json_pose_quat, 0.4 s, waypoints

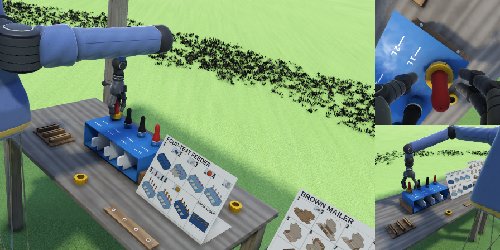R 816 5 200, 0 0 -100, 94 34 0, 74, tips 0 -49 177, 15 48 179, -15 48 179. Base. Camera -664 -1280 1093, 79 45 -43, 55 -83 14
{"arm": {"position": [0.816, 0.005, 0.200], "rotation": [0.001, -0.574, -0.819, 0.000], "gripper": 0.074, "thumb": [0.000, -0.049, 0.177], "index": [0.015, 0.048, 0.179], "middle": [-0.015, 0.048, 0.179]}, "base": [0.000, 0.000, 0.000]}

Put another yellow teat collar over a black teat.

{"arm": {"position": [0.827, -0.008, 0.291], "rotation": [0.002, -0.511, -0.859, 0.002], "gripper": 0.075, "index": [0.015, 0.048, 0.178]}}
